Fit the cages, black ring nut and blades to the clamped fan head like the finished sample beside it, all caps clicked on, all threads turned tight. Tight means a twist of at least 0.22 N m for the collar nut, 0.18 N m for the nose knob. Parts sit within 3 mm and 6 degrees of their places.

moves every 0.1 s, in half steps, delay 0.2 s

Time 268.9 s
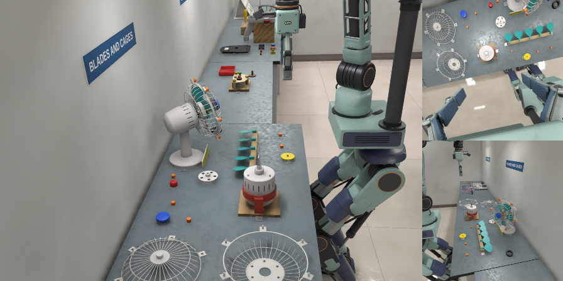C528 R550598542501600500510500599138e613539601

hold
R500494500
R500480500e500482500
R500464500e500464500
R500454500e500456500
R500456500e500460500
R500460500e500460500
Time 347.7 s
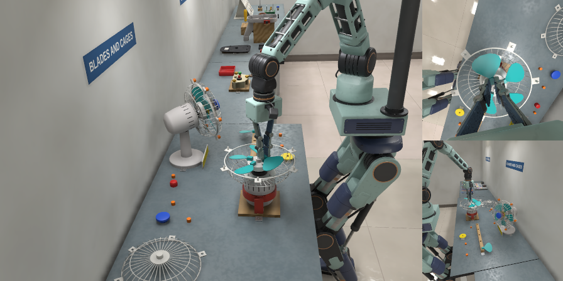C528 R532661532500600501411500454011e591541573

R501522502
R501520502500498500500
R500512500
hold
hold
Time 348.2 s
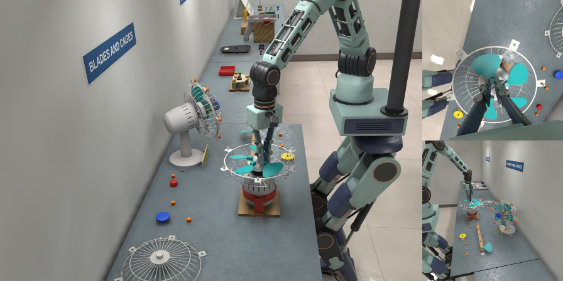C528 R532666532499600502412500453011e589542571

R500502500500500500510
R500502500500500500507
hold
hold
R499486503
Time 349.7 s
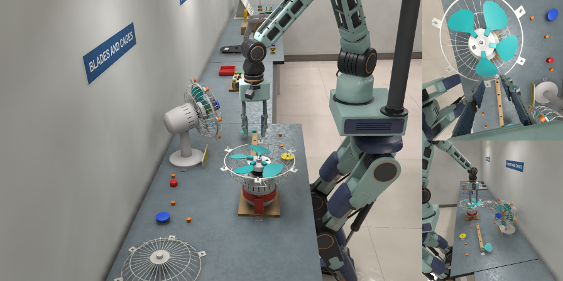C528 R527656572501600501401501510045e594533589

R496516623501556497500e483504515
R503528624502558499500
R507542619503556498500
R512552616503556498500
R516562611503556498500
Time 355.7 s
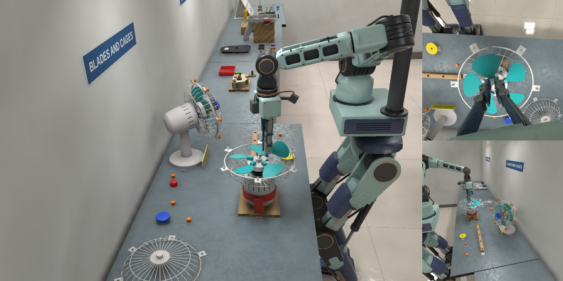C528 R535660539499600500517500401011e621574531

R500520500
R498520501
R500512500
R500504500
hold
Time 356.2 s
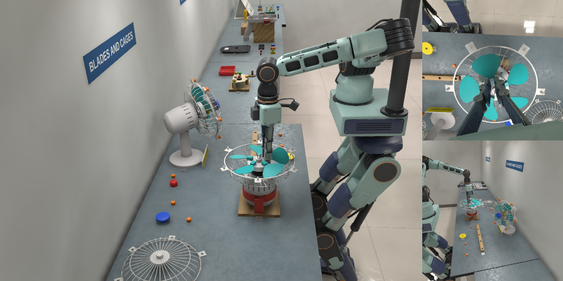C528 R535666539499600500517500401011e620575530

hold
R500502500500500500510
R500502500500500500507
hold
hold
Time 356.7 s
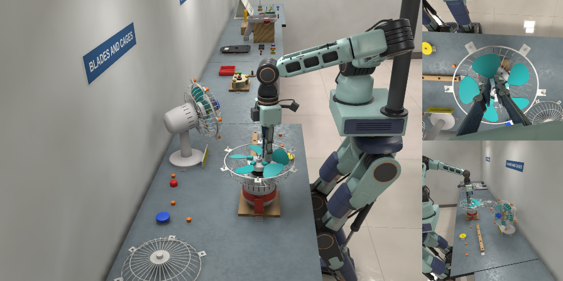C528 R535666539499600499517500401018e620575530

R500486500
R499462498
R500432500e509476511
R500406500e509468516
R500418500502500499500
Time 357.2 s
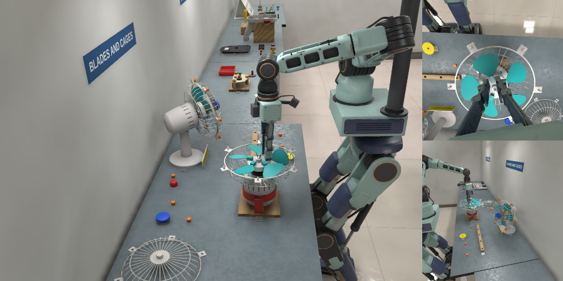C528 R535658539499600499517500401018e622572531

R500458500
R500492500501500497500
hold
hold
hold
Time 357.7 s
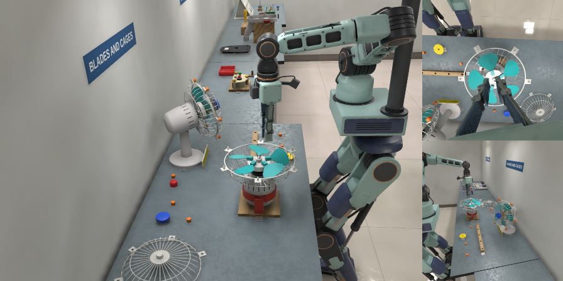C528 R535647539500600500517500401018e622568534

hold
B500503500
B501506500
B501509500
B502511500
B502514500
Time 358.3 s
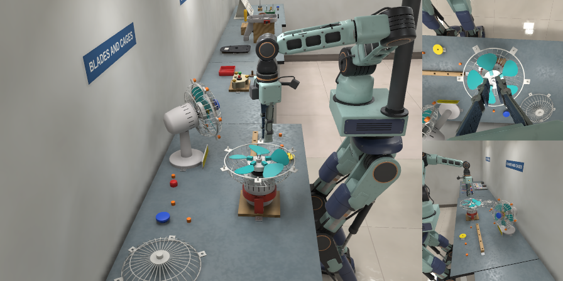C528 R535647537500600500517500401018e621568532

B502516500
B502519500
R500500500 B503522501
B504524501
B504526500
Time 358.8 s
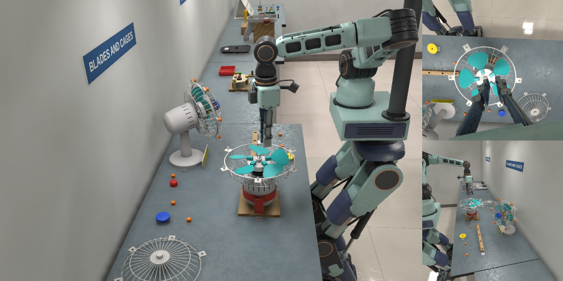C528 R533647528500600500517500401018e619568522

B504529500
B504531500
B504533501
B504534501
B505535500
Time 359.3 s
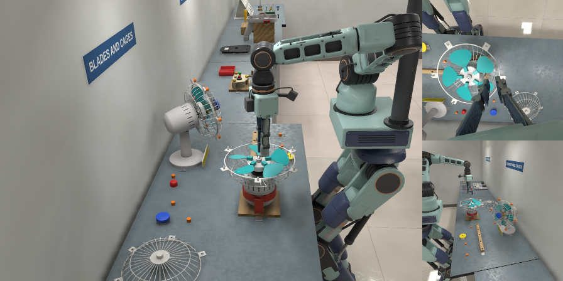C528 R529647512500600500517500402018e615568507

B505536500
B505537501
B505538501
B505539500
B506540500
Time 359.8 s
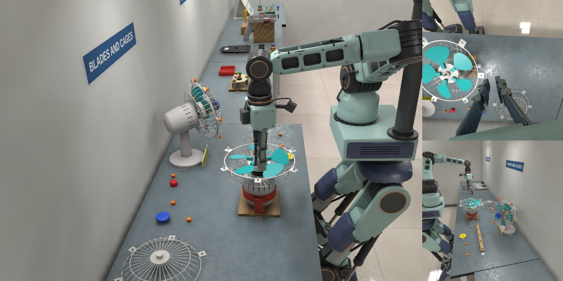C528 R524647492500600500518500402018e611568487

B506540500
B506540501
B505540501
B505539501
B505539500
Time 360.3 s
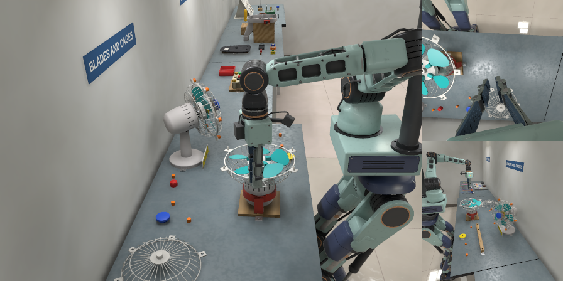C528 R519647471500600500518500402018e606568466

B505538500
B505537500
B505535501
B505534501
B504532500
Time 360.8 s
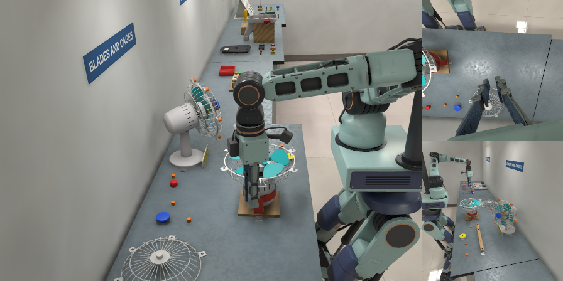C528 R514647451500600500518500402018e601568446

B504530500
B504528500
B504526501
B503524501
B503523500
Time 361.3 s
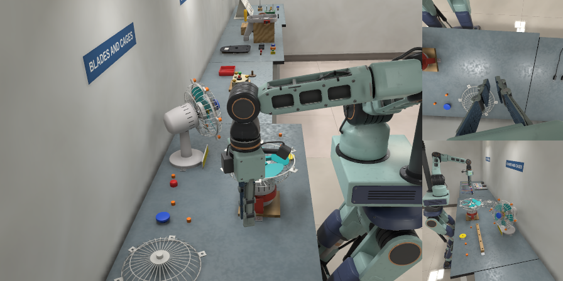C528 R510647435500600500518500402018e597568430

B503519500
B502517500
B502514500
B501511500
B501509500
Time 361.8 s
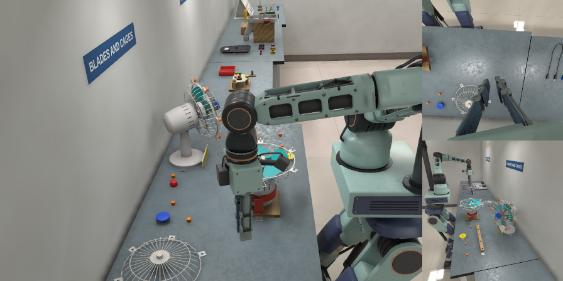C528 R508647424500600500518500402018e595568420

B501506500
hold
hold
hold
hold
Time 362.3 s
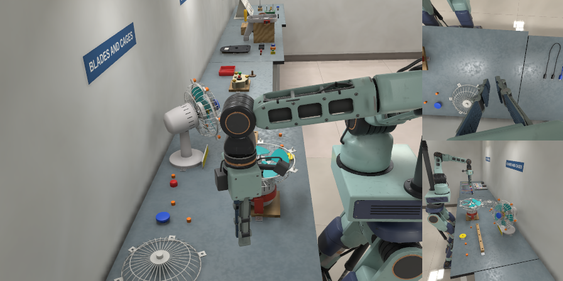C528 R507647422500600500518500402018e594568417

R500500504500500500540
R499494526500496500540
R497488555500490500540
R494482589500484500540
R491476612500480500540
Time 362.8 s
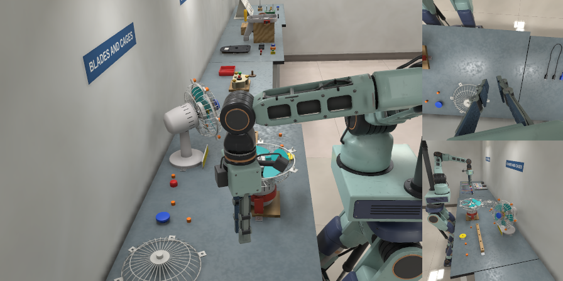C528 R507646428500600500522500402037e593566419

R493474622502478499530e469458534
R493474627502478499500e466460536
R494474624502478499500e462458541
R492474625502478499500e458458548
R493474622502478499500e458460550
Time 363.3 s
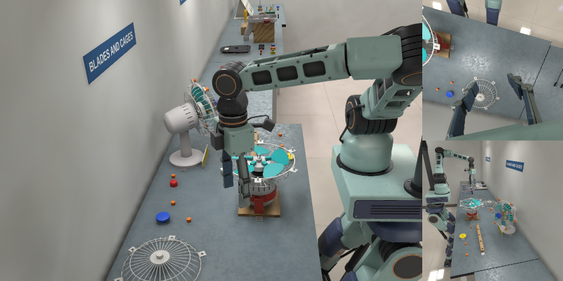C528 R505639460500600499541499409080e585553429

R492474625502478499500
R492474625503478501500
R492474625503478501500
R493474622502478499500
R494476624502478499500
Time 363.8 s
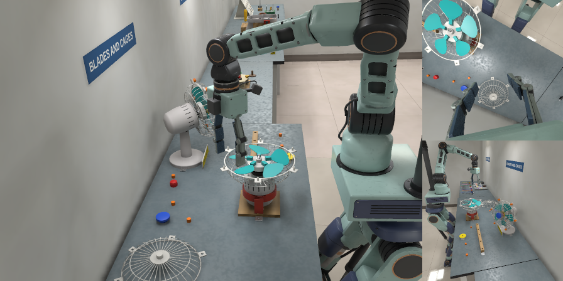C528 R503632494500600500559500419080e573542446

R500484626503478501500
R509494622501476502500
R521512622500474500500
R534528617502476499500
R544546606503476501500
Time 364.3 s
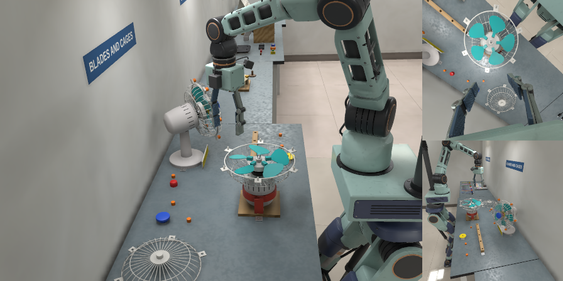C528 R504630528500600499575499434080e562535468

R553558594503476501500
R562568589503478501500
R565572583502478499500
R565572580500478500500e464514561
R566574582500478500500e459520568
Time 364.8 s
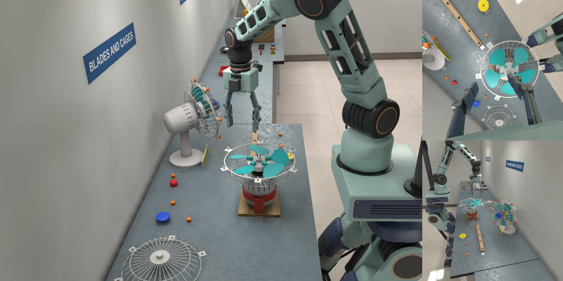C528 R519646554500600499588499452080e555535486

R565574580503478501500e463522575
R565572580503478501500
R566572582502478499500
R566574584502478499500
R565574583501478502500
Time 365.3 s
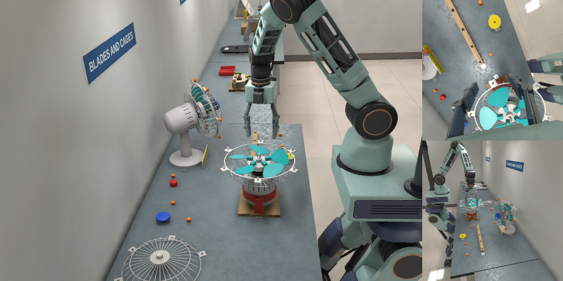C528 R536666576500600499596499472080e545542509

R565572580501478502500
R566572582502478499500
R565572583502478499500e506556601
R563570579501478502500e515558596
R563568579503478501500e524558592
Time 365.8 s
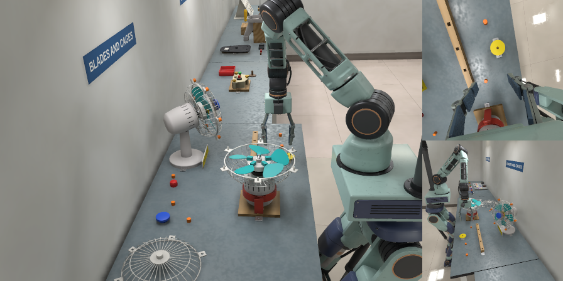C528 R554686599500600499600499492080e544555537

R549554564503484501500
R535538544502488499500
R519520524
R504506507
hold
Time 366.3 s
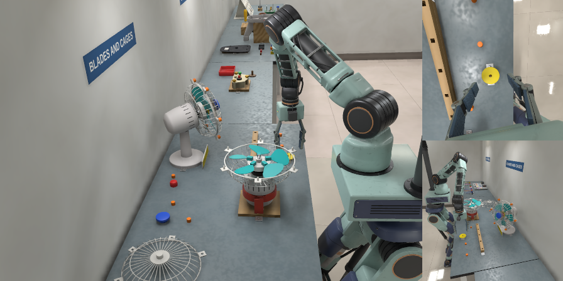C528 R566700614501600499600500506080e549567555

hold
R492514502501500502500
R489532504
R490538503
R496534500500500500460
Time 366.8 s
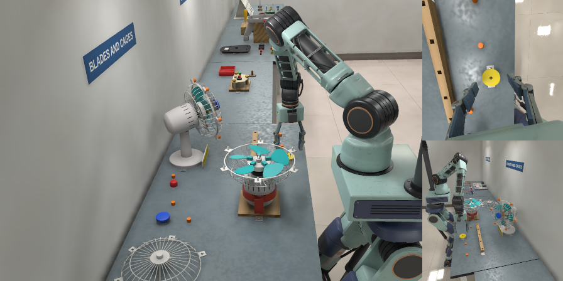C528 R564703614500600500600500506080e549569556

R498520501500500500460
R500506500500500500460
R500498500500500500460
R500498500500500500460
R503500501500500500460
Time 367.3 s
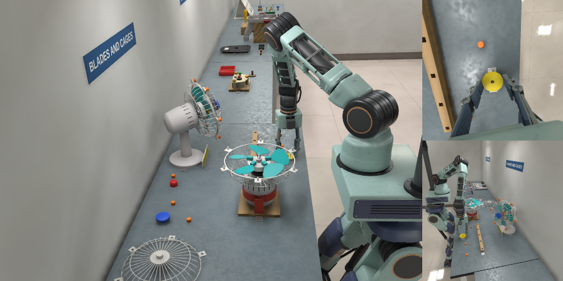C528 R563708614500600500600500506047e548572558

R511502498500500500490
R518504499501500497490
R518506499500502496471
hold
R520506498498500497500
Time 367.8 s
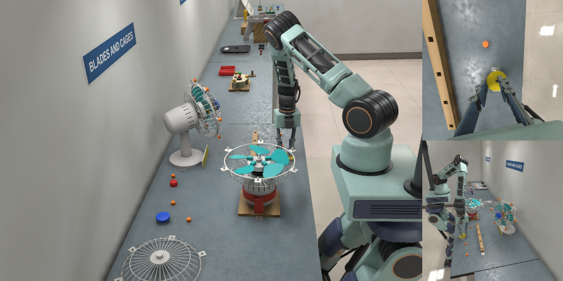C528 R561707614498600501600502507028e548571558

hold
R520502498
R520484495
R520460491
R519432466
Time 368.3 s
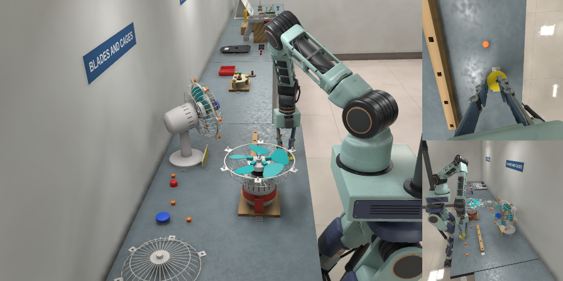C528 R561707615498600501600502507027e549571558

R502496496501500502500
hold
hold
hold
hold
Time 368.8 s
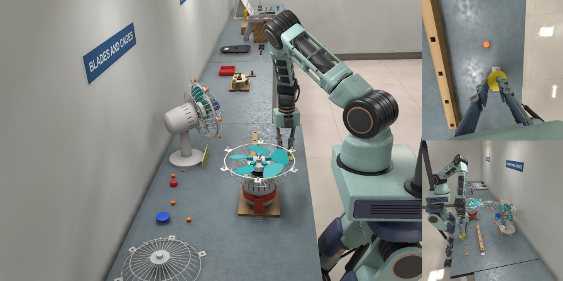C528 R561706614499600501600501507025e548571557

hold
R502498499
hold
R502500499
hold
hold
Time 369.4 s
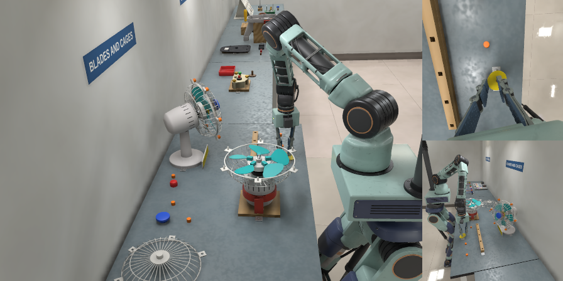C528 R561706615500600501600500507024e547571557

hold
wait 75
R502500499499500505540
R502500499499500505540
R502500499501500506540
R502500499500500504540
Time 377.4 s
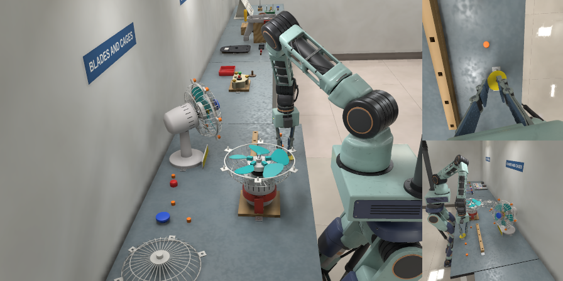C528 R561706615499600501600501507030e547571557

R498500501499500503537
hold
hold
hold
R500498500
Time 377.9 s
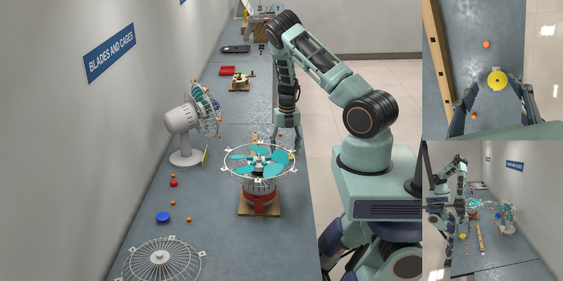C528 R561706614497600501600503507080e549570558

R504494500
R511488498
R513486499497500499500
R513486499
R509492499
R504496500
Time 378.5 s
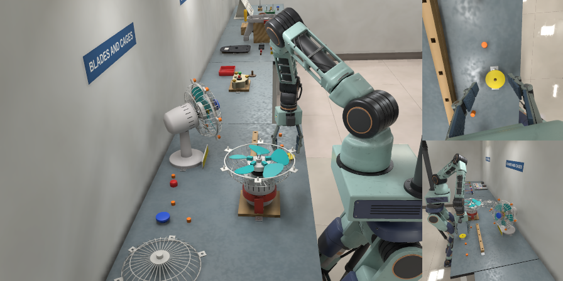C528 R563704614497600500600503507080e550569557

hold
hold
R500518500499500498500
R500534500500500496500
R500528500
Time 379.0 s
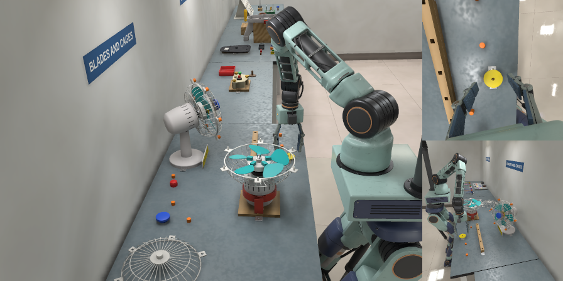C528 R564704614498600500600502507080e550569558

R500510500500500500460
R500502500500500500460
R500500500500500500460
R500500500500500500460
R500500500500500500460
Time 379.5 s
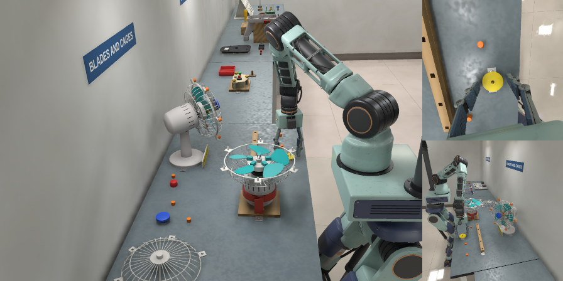C528 R564708614500600499600500507061e549572559

R500500500500500500490
R500496500500500500490
R501478497500500500490
R499456491
R500440468
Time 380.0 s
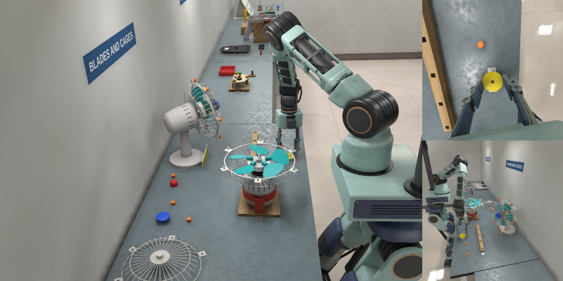C528 R564706614499600500600501507051e549571558

R500430444
R499422424
R499416415e507420413
R498416410e512422402
R498418410e525428400
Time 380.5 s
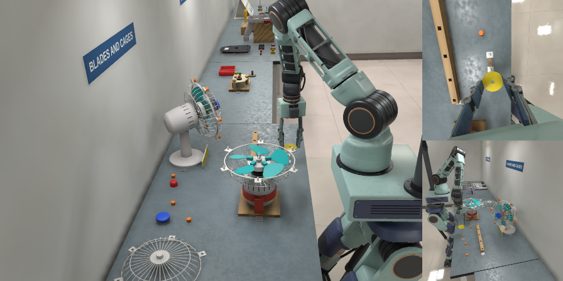C528 R564686598499600501600501507051e551551541

R496418410e538428394
R489418407e548432388
R475428406499500498500e559442391
R459438406e583450405
R442450409e594460431
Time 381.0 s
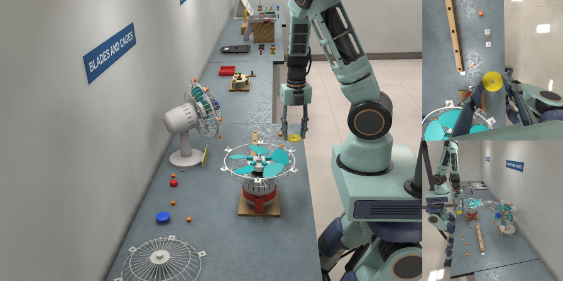C528 R561665573499600501600501507051e564532511

R427460411e587474454
R414474416498500501500e555486472
R407484420
R406488423
R413492431
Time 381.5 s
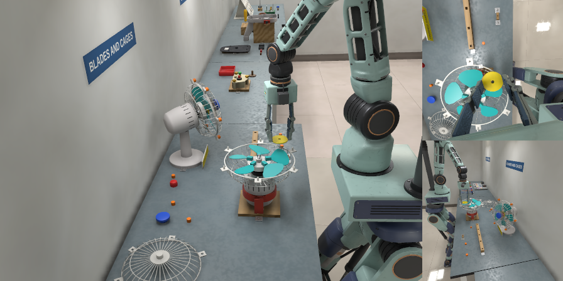C528 R541655550500600501600500507051e581526499

R438512450
R466528474
R486524492
hold
hold
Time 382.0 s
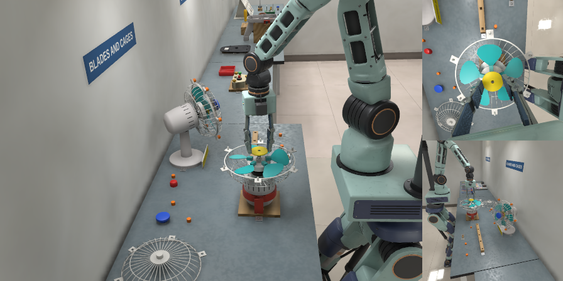C528 R527659538500600500600500507051e573528494

hold
R500506500
R502514499
R502518499
R500516500
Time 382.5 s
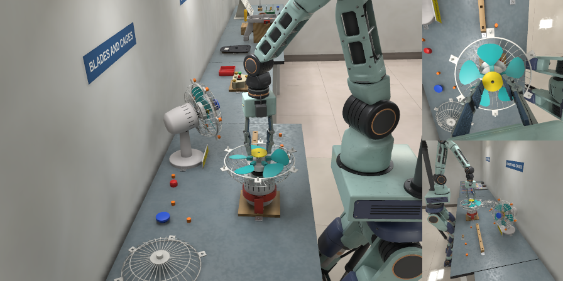C528 R528660538499600500600501507051e572528494

R498516501
R500516500
hold
R500502500
hold
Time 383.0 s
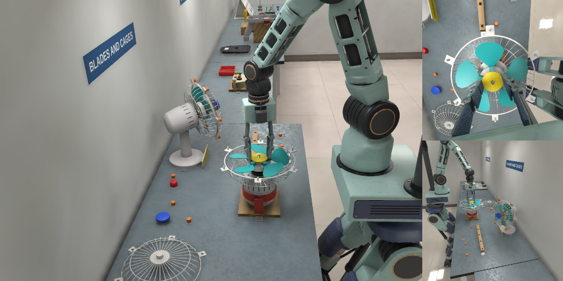C528 R528664538499600500600501507051e568529494

R500502500
R500502500500500500513
hold
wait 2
R500496500500498500500
R493476500500496500500
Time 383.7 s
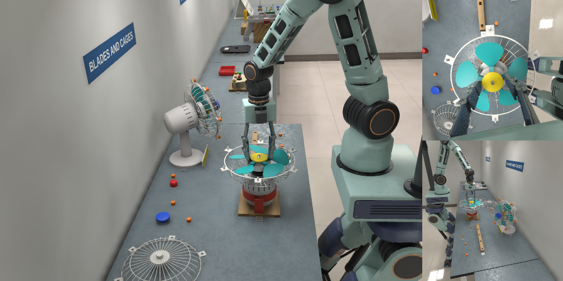C528 R528664538499600500600501507064e567529494

R479456500500490500488
R438464501500462500500
R397484502500434500500
R372500503501422497500
R370504504500418500500
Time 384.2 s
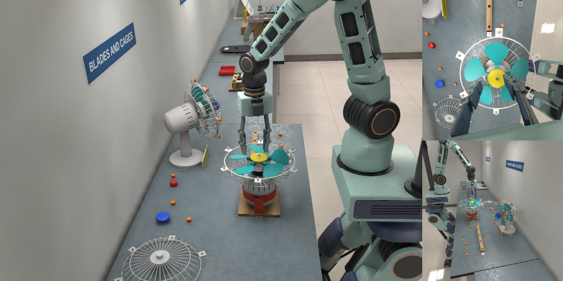C528 R518657538499600500596501527052e565530494

R373514512501412502500e410548513
R375526525501408502500
R383544538500408500500
R396558552498406501500
R414574562499410503500
